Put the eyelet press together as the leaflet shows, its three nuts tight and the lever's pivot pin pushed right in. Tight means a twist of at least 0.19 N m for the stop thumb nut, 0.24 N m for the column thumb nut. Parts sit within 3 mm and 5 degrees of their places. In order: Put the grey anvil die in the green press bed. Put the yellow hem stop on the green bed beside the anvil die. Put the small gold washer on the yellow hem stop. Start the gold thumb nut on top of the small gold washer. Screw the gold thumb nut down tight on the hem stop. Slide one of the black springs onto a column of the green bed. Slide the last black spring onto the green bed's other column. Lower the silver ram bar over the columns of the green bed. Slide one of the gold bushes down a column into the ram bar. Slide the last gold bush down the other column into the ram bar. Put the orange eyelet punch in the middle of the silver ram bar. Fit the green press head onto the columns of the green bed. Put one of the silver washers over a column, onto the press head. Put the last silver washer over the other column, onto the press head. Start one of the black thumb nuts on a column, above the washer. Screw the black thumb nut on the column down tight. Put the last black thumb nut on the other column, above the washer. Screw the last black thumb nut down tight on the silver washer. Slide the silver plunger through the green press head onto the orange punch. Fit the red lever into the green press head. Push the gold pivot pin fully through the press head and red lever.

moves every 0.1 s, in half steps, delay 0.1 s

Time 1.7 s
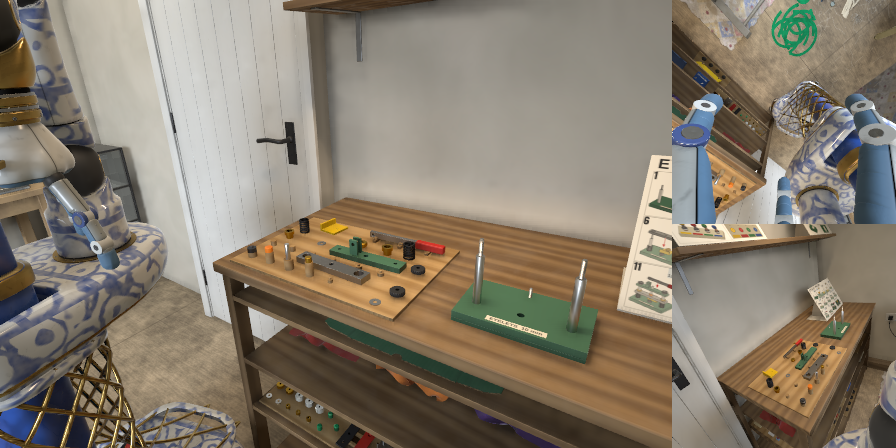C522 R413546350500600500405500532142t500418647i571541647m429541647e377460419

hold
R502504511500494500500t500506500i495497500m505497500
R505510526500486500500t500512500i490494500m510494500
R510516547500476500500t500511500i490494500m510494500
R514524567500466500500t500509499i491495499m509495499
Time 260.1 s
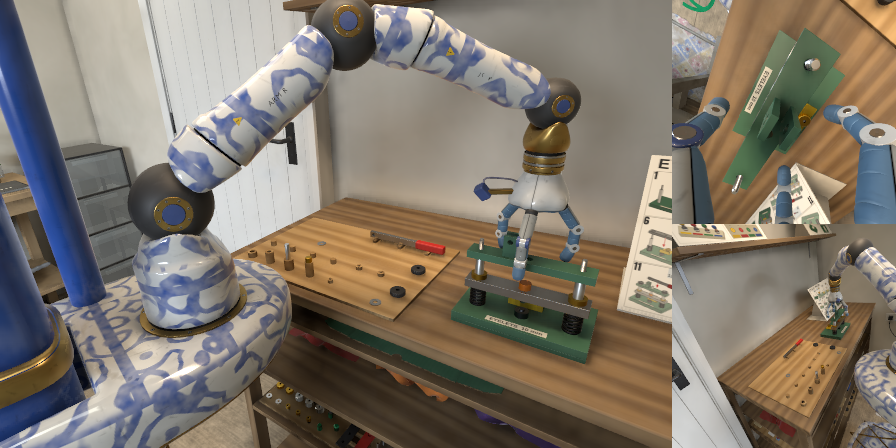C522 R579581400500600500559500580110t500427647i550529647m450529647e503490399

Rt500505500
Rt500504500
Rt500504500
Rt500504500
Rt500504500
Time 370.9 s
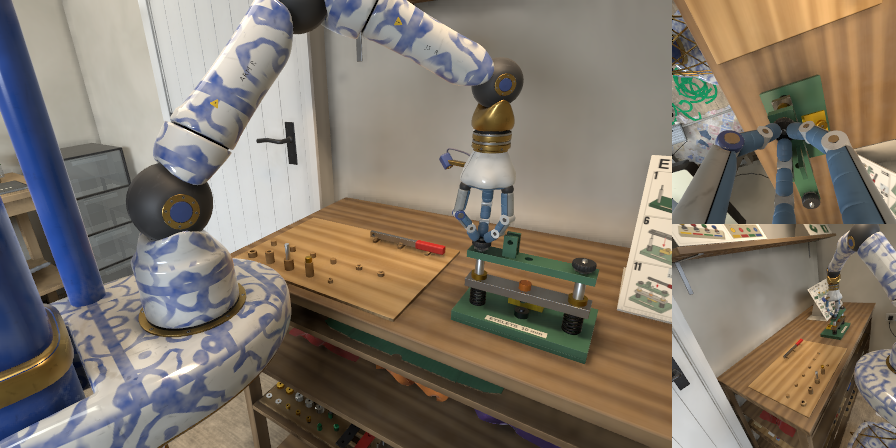C522 R561573407500600501599501487010t500487646i511506646m490507646e487478406

R500520498498616502500i500502501
R500520498498618502500m496499501
R500520498498618502500
R500520498498616502500i500503501
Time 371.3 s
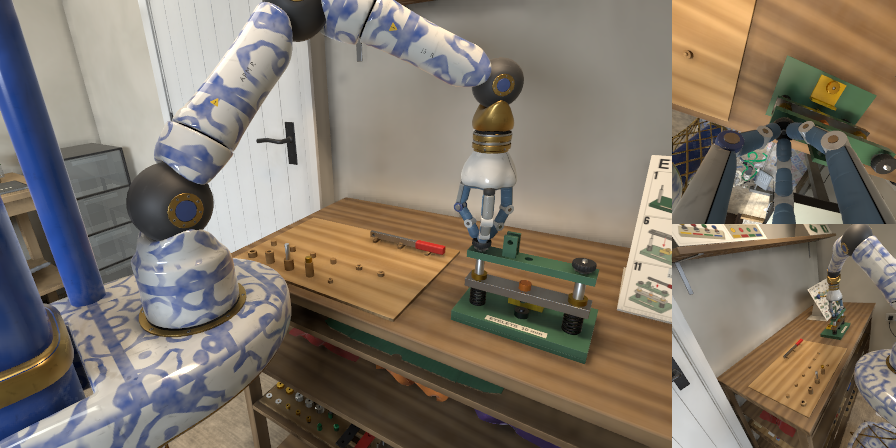C522 R561573407500600501554501416010t500487647i511506646m489506646e486480412

R500520498498616502500m497499502e497524540
R500520498500618502500t500500501m497500502e499528543
R500520498498618502500i501503502
R500520498498616502500
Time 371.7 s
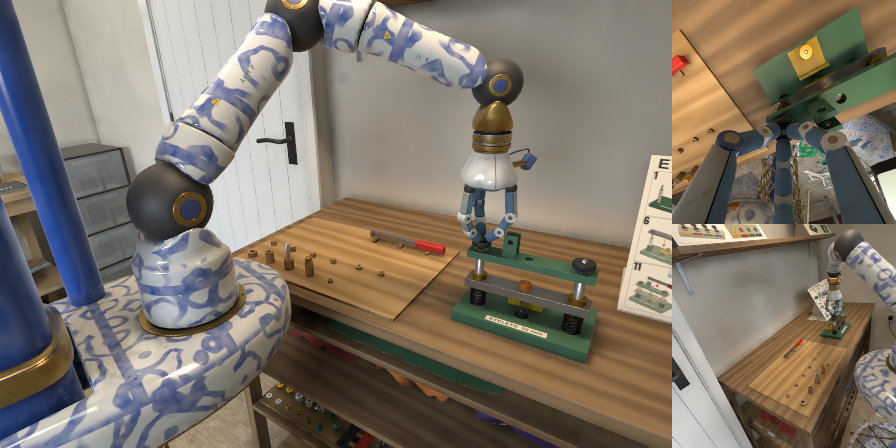C522 R561573407500600502480502402010t500487647i511506646m489506646e485483418

R500520498498616502500
R500520500498608502500i502504502m497501502
R500520500498568502500
R500520500500526502500i503504502
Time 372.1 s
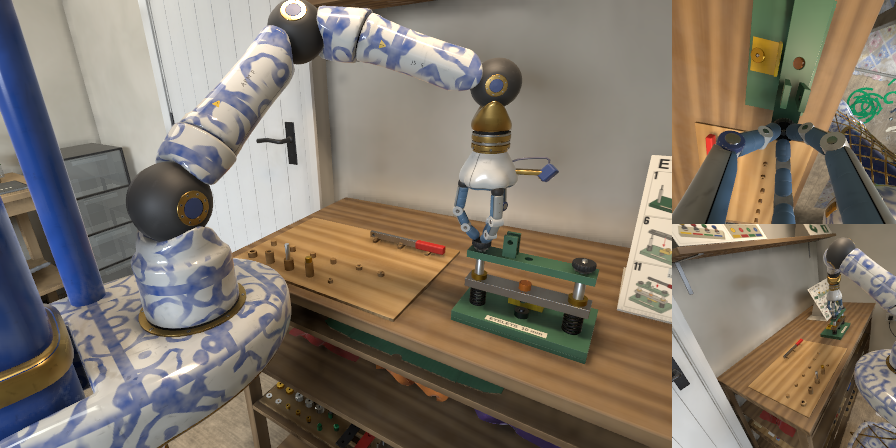C522 R561573407501600501411501455009t500487647i510506647m488506647e484488425

hold
hold
R500508498i504503502m497501502
R500496498498492502500
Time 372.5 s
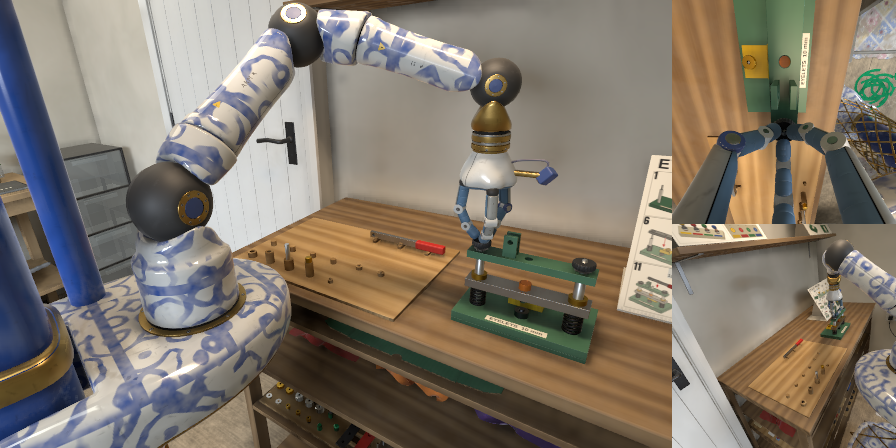C522 R561573407501600501408501460009t500487647i510506646m488506647e484488425

R500494500498452500500t500499500m498502501
R498496502500408500500i501500500m500501500
R498498500500390500500i499498499m502500499e502478472
R500500500500386500500
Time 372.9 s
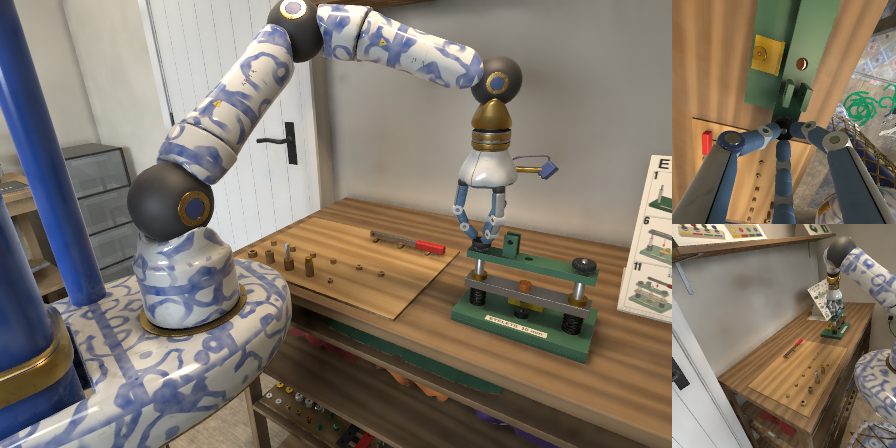C522 R561572407500600500428500430014t500486647i513509648m486507648e484486422

R500500500500386500500
R500498500500386500500i499499499
R500498500502386498500m501500499
R500500500502386500500
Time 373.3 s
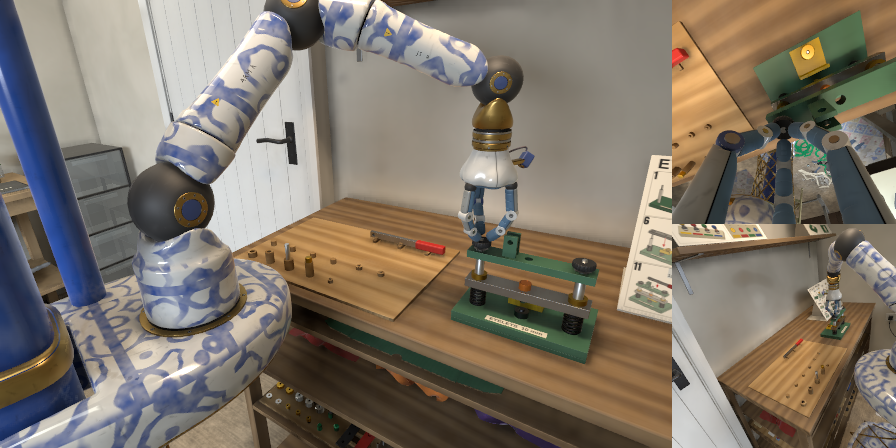C522 R561572407500600500518500402012t500486647i512507647m488507647e485480413

R500500500500386500500e505490477
R500500500500384500500
R498500500500386500500
R500500498500386498500
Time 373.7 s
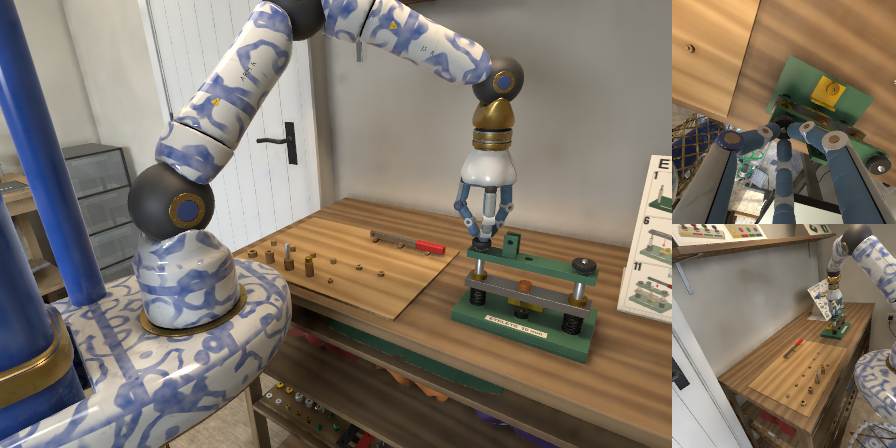C522 R561572407499600500581501442011t500486647i512507647m489507646e486478409

R500500500500386498500
R500500500500386500500
R500500500500386500500
R500500500500386500500
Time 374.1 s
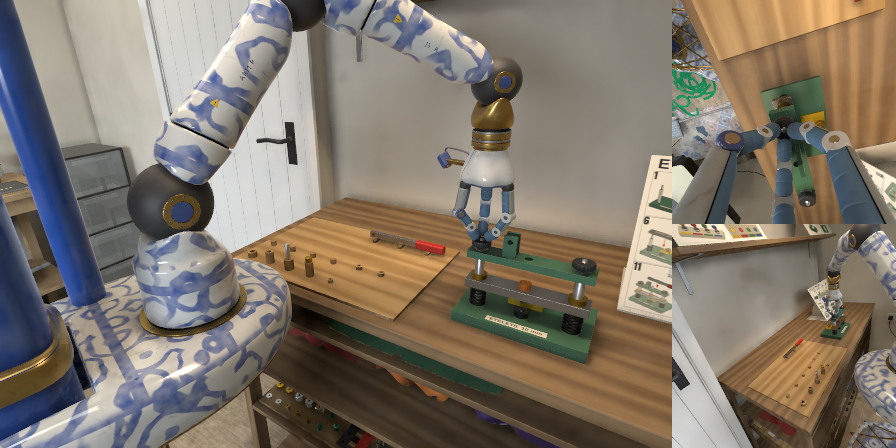C522 R561572407500600500594500535011t500486647i512507647m489507646e487476401

R498500500500386500500
R500500500500386500500
R500500500500386500500e504498482
R500500500500386500500
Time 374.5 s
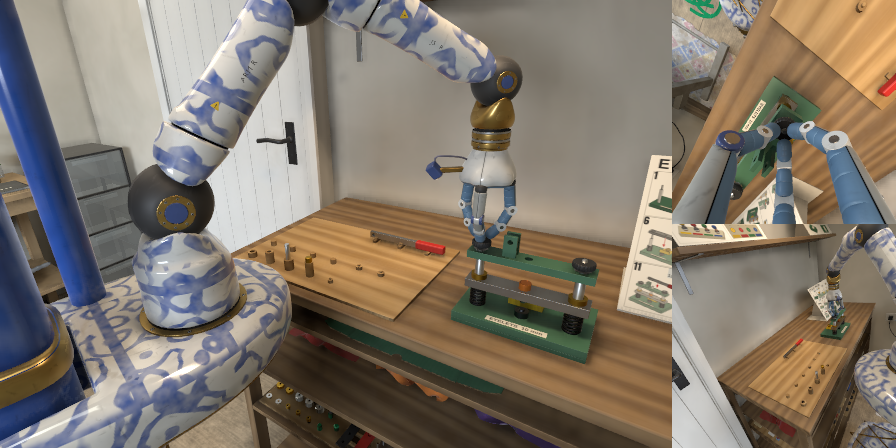C522 R561572407500600500543501590011t500486647i512507647m489507646e488475397

R500500502500386500500
R500500500500386498500
R500500500500386498500
R498498500500394500500
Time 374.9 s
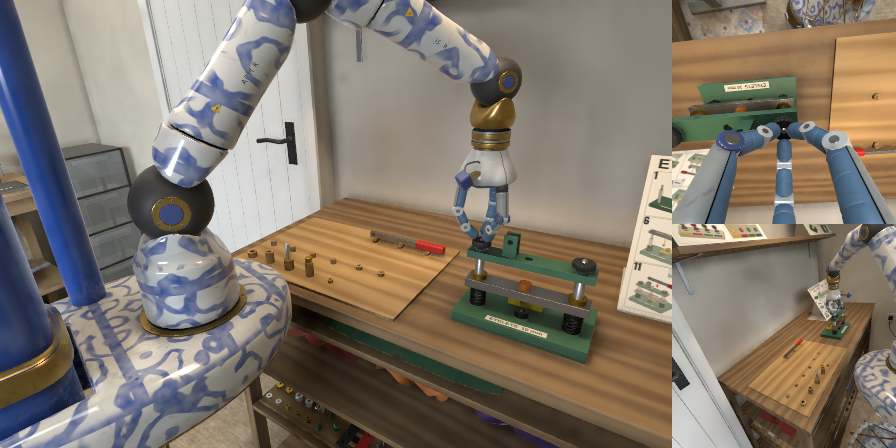C522 R561572407501600500449501586011t500486647i512506647m489507646e489474391

R500498500500434500500
R500500500500476500500
hold
hold
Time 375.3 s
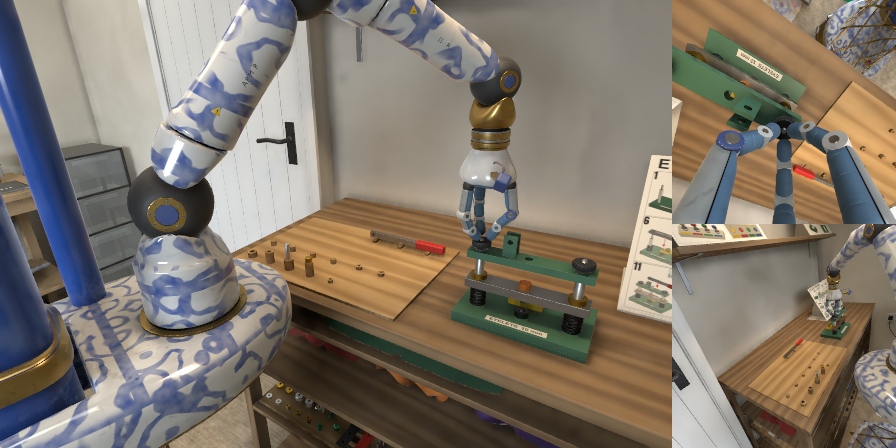C522 R561572407500600500419501559011t500486647i512507647m489507646e490474389

R500514500
R500524500500510500500
R500520502500550500500
R500520502500592502500
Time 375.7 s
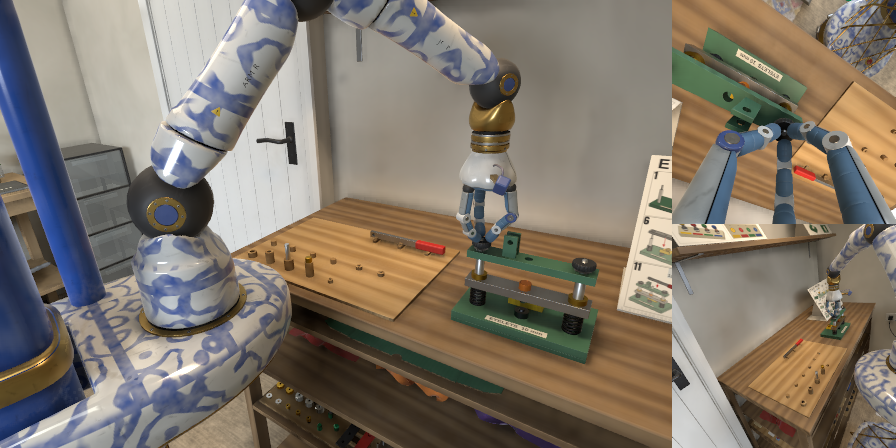C522 R561573407501600500421501561010t500487646i512507646m489507646e490474389

R500520500502612502500
R500520500502616502500m499499501
R500520500500618502500i500500501e501510535
R500520502500618502500
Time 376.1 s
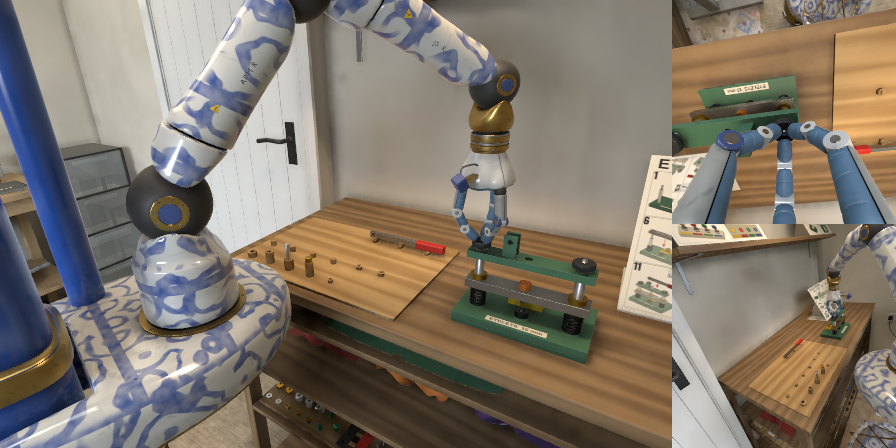C522 R561573407501600499496501600010t500487646i512507646m489507646e489475396

R500520500502616502500
R500520500502616502500
R500520500500618502500i499500501
R500520500500618502500m498498501
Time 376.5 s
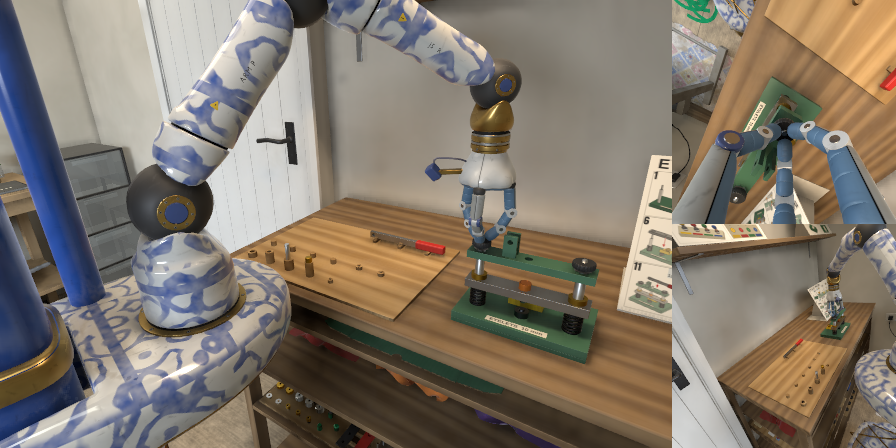C522 R561573407500600500566500575010t500487646i512507646m489507646e488476400

R500520500500616502500t500498501
R500520498500616502500
R500520498500618502500i500500501e500516537
R498520498500618502500m498499502e500518539
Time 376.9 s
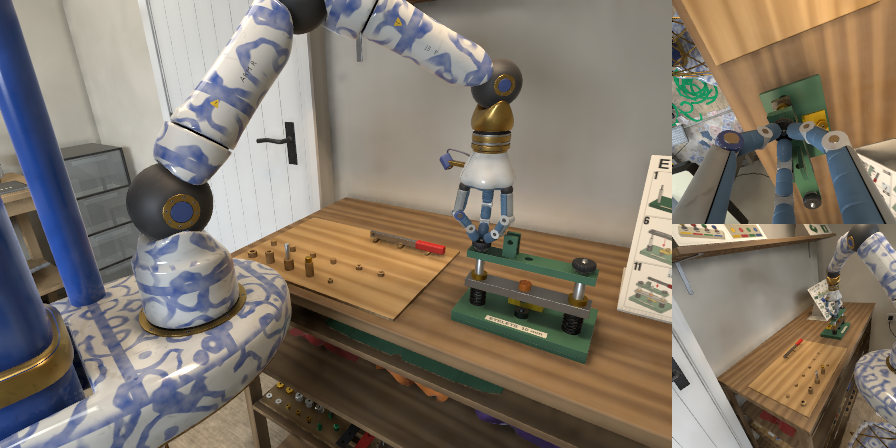C522 R561573407500600500600500497010t500487646i511506646m489507646e487477405

R498520500500616502500i499501502e499518534
R498520500500616502500t500499502m497499502e499520534
R498520500500618502500
R498522500500618502500i500503501
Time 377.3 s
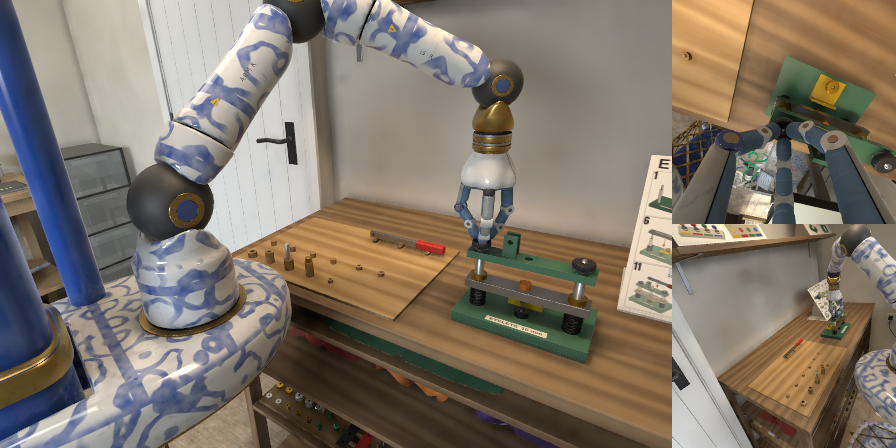C522 R561573407500600501553501415010t500486647i511505647m489506647e486481414

R498522500500616502500
R498522500499616504500t500499500m496500501
R498522500499618504500
R498522500498618502500i500503501
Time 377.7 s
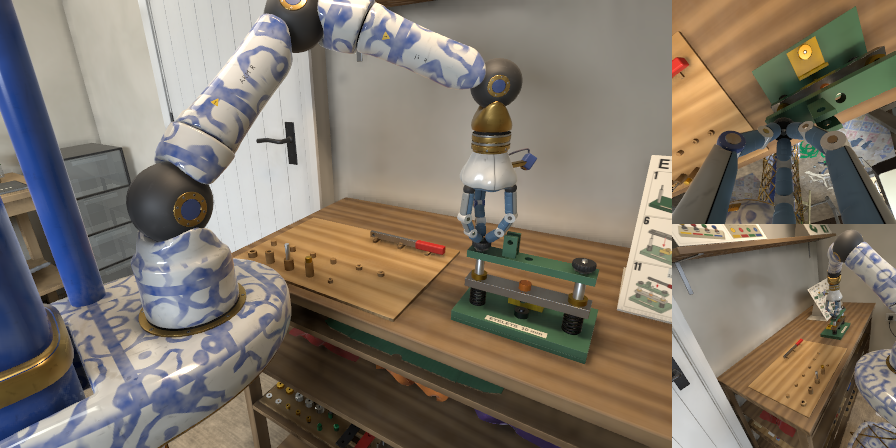C522 R561573407501600501468501405010t500487647i511505647m489506647e485485420

R498520502498616502500e501536543
R500520502500608502500i501504502e504536540
R500520502500568502500m496501502
R500520502500526502500
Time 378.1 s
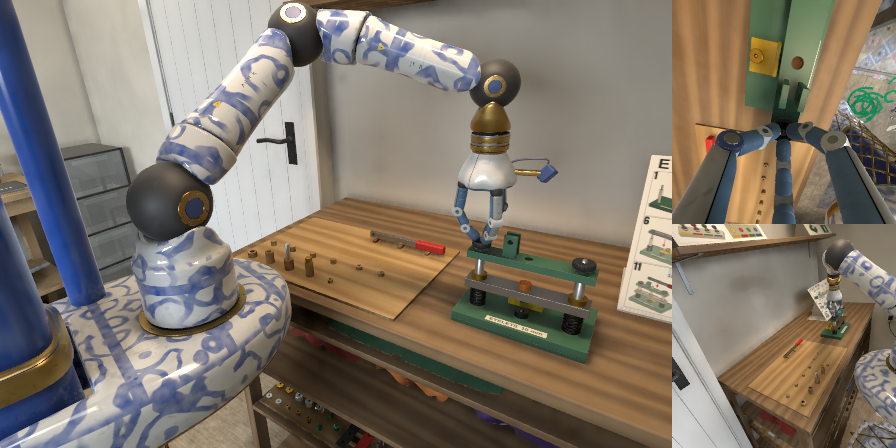C522 R561573407502600500410502457010t500487647i511506646m488506646e484489426

hold
hold
R500506500i502504502m497501502
R500494500500492502500
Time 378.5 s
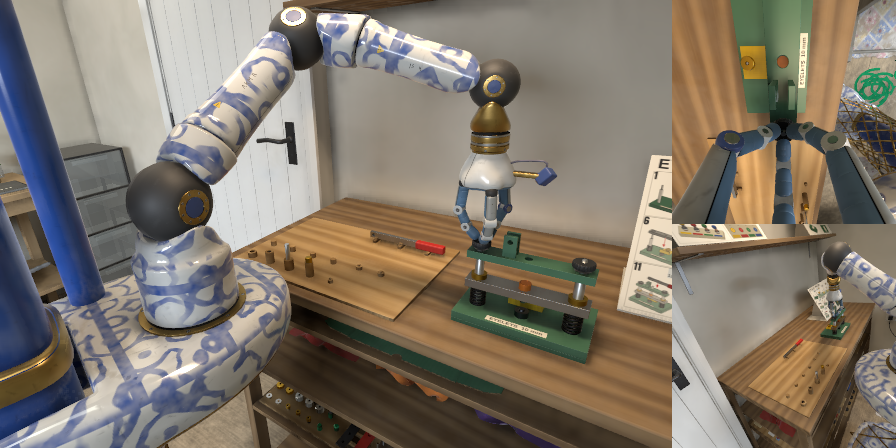C522 R561573407501600500408501461010t500487647i511506646m488506646e484489427

R500494500500452500500m497502502
R498496500500408500500t500501500i501501500m500501500
R500498500500390500500i500498499m502500499
R502498500500386500500
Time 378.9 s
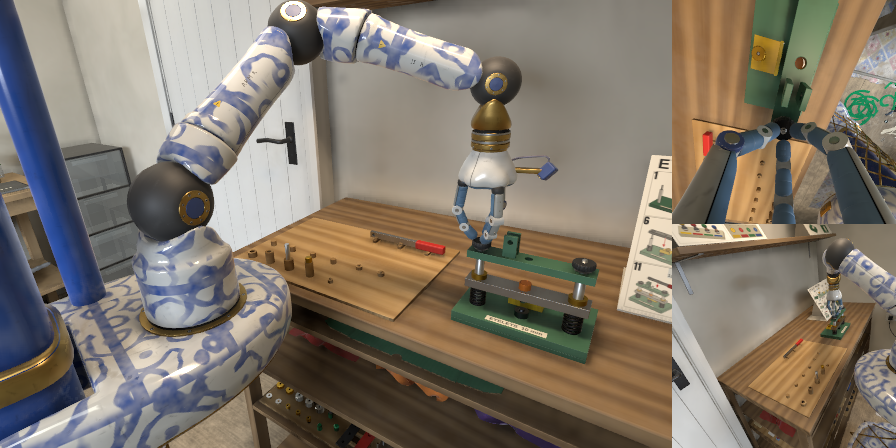C522 R561572407500600500435500424014t500486647i512509648m486507648e484485422

R500498500500386500500
R500500500502386500500i499499499e502484472
R500500500502386498500
R500500500500386498500
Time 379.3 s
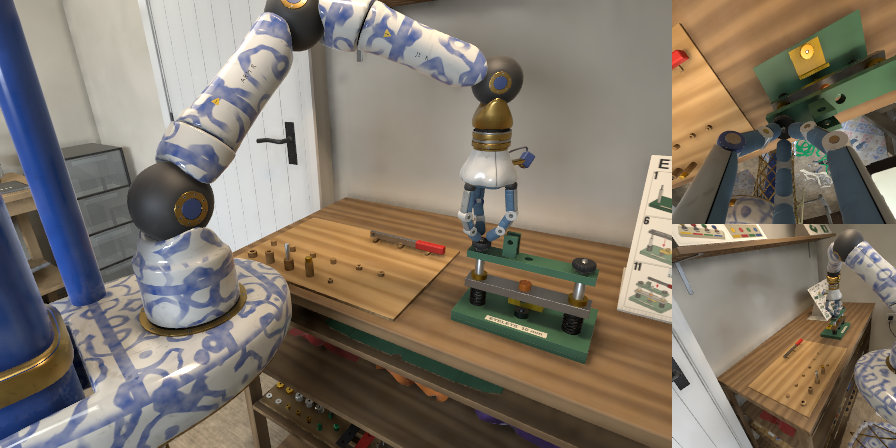C522 R561572407500600501517501401011t500487647i512507647m488507647e485481415

R498500500500386500500
R500500500500386500500
R500500500500386500500
R500500500500386500500
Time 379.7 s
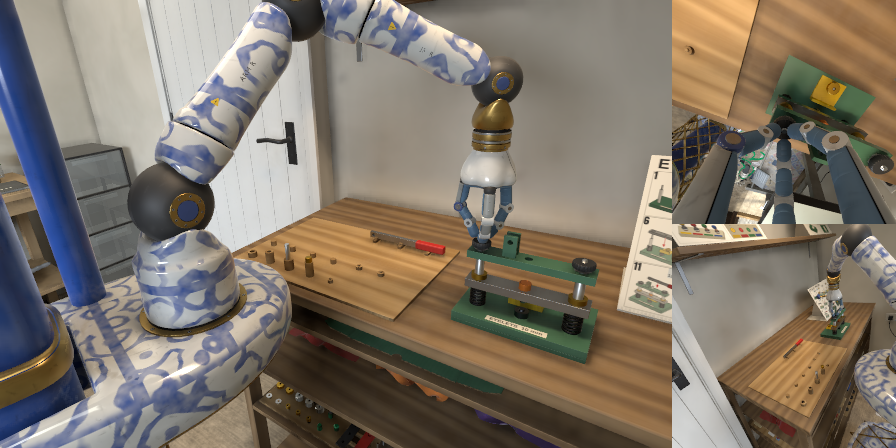C522 R561572407500600500586500449011t500487647i511507646m488507647e486478408

R500500500500386500500
R500500500500386500500e505492478
R500500500500386500500
R500500502500386500500
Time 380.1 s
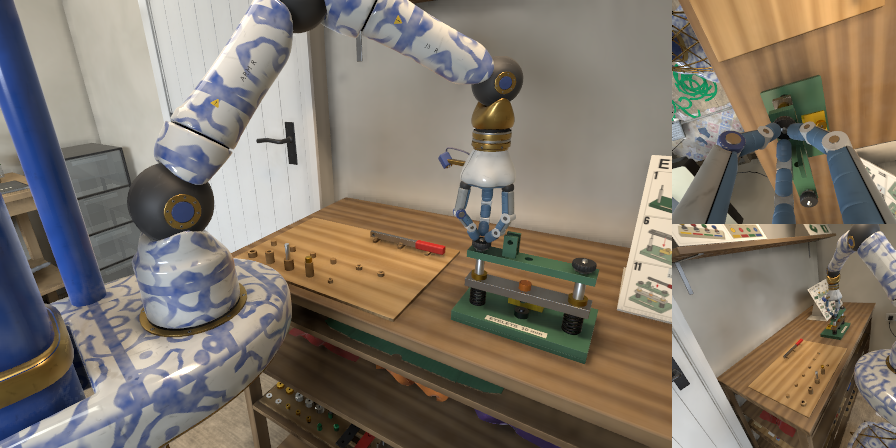C522 R561572407499600499594501534011t500487647i511507646m488507647e487476403

R500498500500386500500
R500500500500386500500
R500500500500386500500
R500500500500386500500
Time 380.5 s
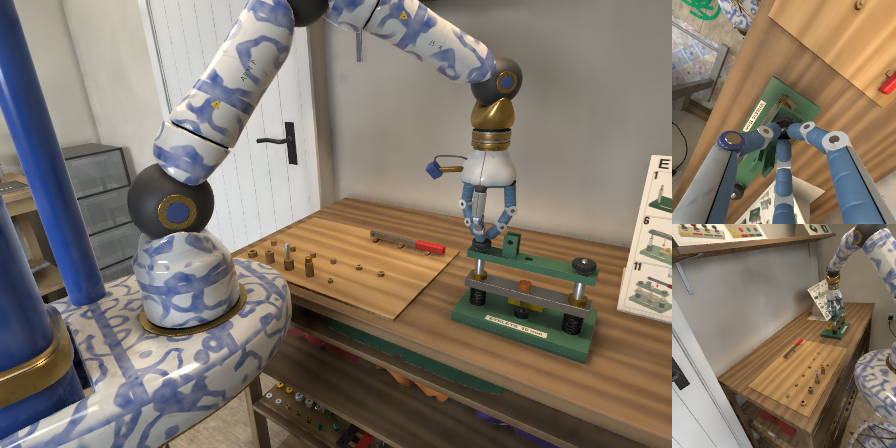C522 R561572407500600499535501594011t500487647i511507646m488507647e488475397

R500500500500386500500
R500500500500386500500
R500500500500386500500e502498482
R498500500500394500500
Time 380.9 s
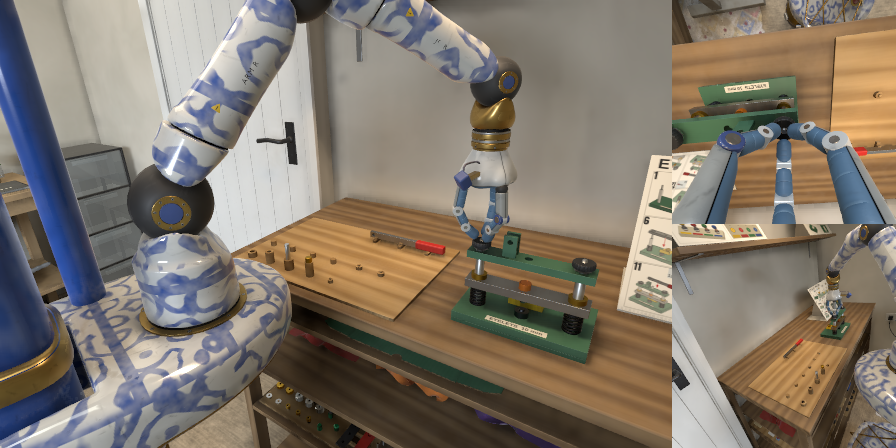C522 R561572407500600499451501587011t500487647i511507646m488507647e489474392

R498500500500434500500
R500500500502478500500
hold
R500500500500500500500
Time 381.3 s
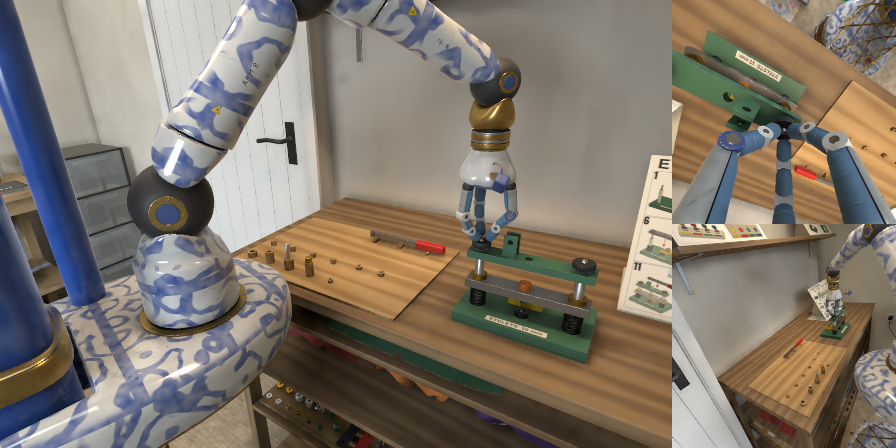C522 R561573407500600500420500561011t500487647i511507646m488507647e490474390

R500502500
R500512500
R500522500500508500500
R500520500500548500500t500499500
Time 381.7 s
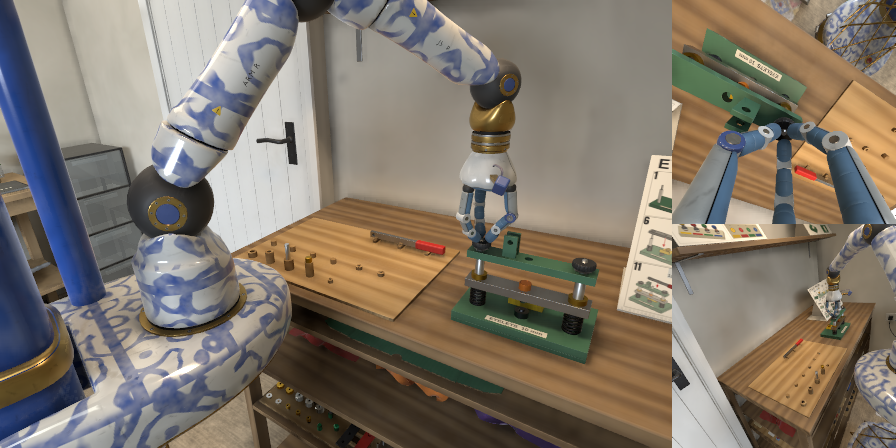C522 R561573407501600500422501562010t500488647i511507646m489508647e490474390

R500520500500592502500t500499500m500499500
R500520500500612502500
R500520500500616502500i500500501
R500520500502618502500t500499501m499498501
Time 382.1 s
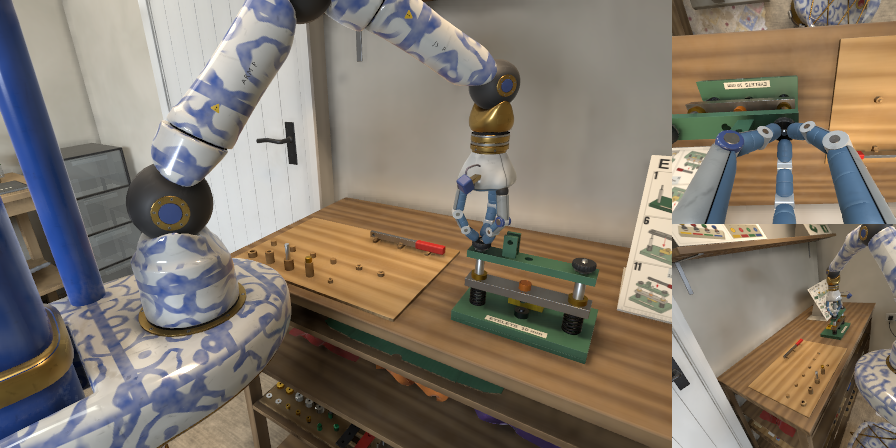C522 R561574407501600499487501599010t500487646i511506646m489507646e489475395

R500520500502618502500
R500520500500616502500e501512535
R500520500500616502500e500514537
R500520500500616502500
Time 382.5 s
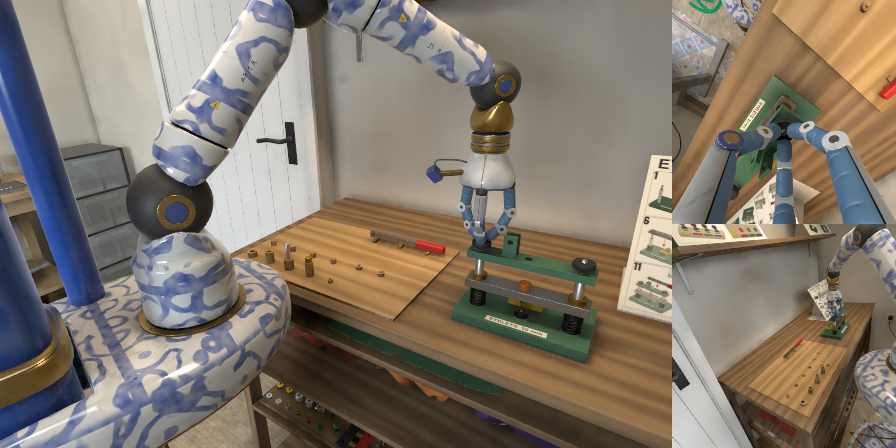C522 R561573407501600499568500574010t500487646i511506646m489507646e488476401

R500520500502618502500t500498501
R500520500502618502500
R500520500500616502500i500501501
R500520500500616502500
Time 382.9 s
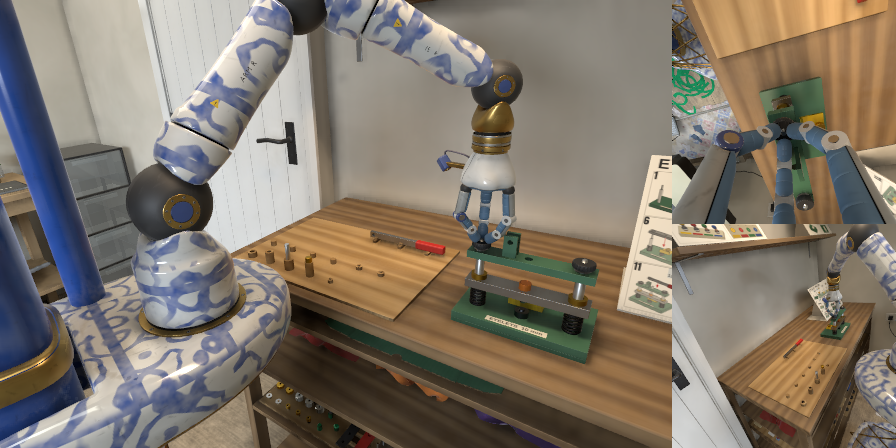C522 R561573407500600500600500495010t500487646i511506646m489507646e487478407

R498520500500616502500
R498520500500616502500i501502501m498499501e498520538
R500520502500618502500t500499502i501502502
R500520502500618502500m498499502
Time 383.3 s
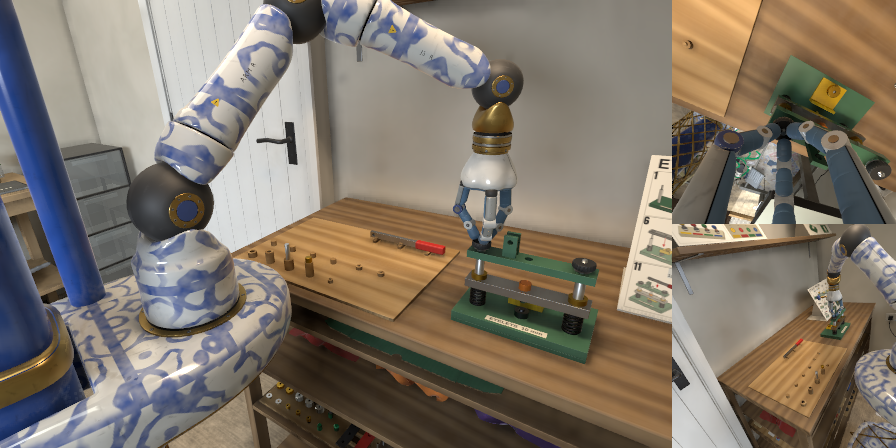C522 R561573407500600501560501420010t500487646i511506646m489507646e486481413

R500520500500616502500i501503502m498499502
R500520500500616502500
R500522500500616500500m497499501
R500522500498616502500e499530541
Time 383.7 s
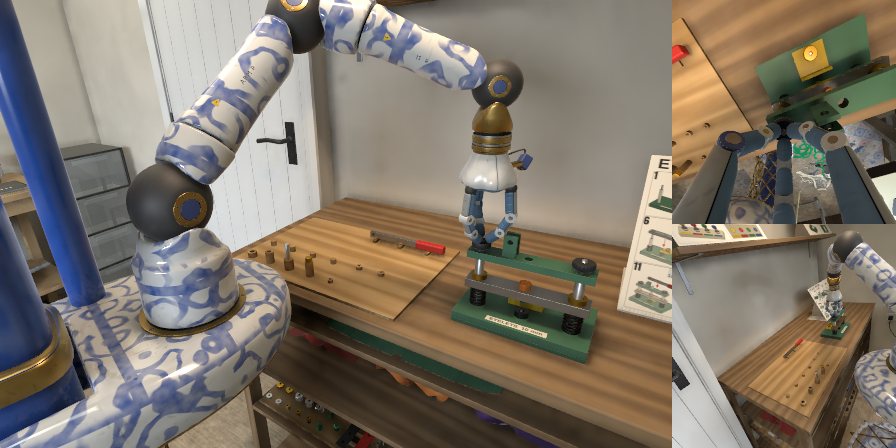C522 R561573407501600501478502402009t500487647i511506647m489506647e485484419

R500522500498618502500e501536543
R502522500500618502500e502536539
R500520500500608502500t500497501
R500520502500568502500t500496501i500507502m496499502
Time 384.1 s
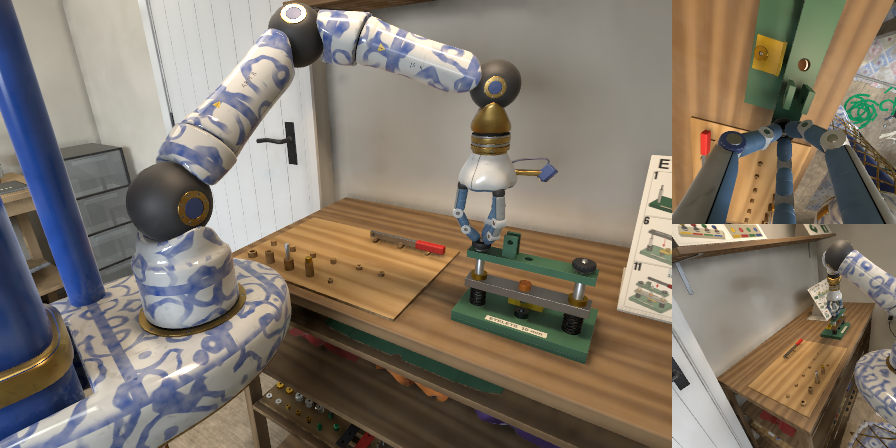C522 R561573407501600501412502452008t500489646i512502646m490507646e484490427

R500520502500526502500m495499502
Rt500495501m494499502
Ri501509502
R500516502t500495502i501510503m493499503
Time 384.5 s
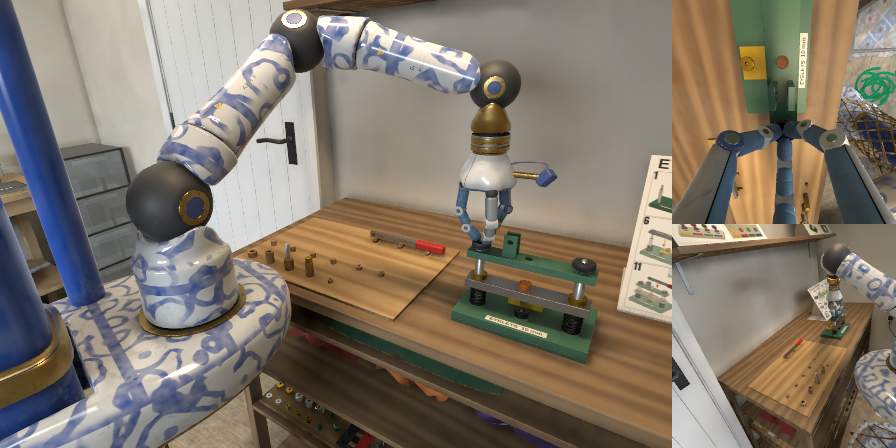C522 R561574407501600500407501462008t500488646i511502645m491506646e484491427

R500504502i501511503
R500492502500496502500i502511503m492500503
R500492502500476500500
R500496500500454500500t500502499i501500500m499501500
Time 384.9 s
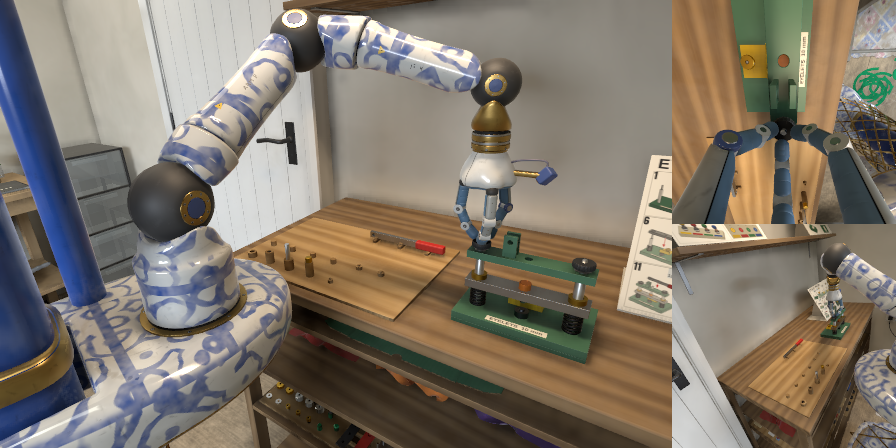C522 R561572407501600500411501455019t500483648i512514648m484506648e484489427

R500498498500442500500t500503499i500494499m504501499
R502498500500444500500t500503499i500493498
R500500500500466500500
R500500500m502500499
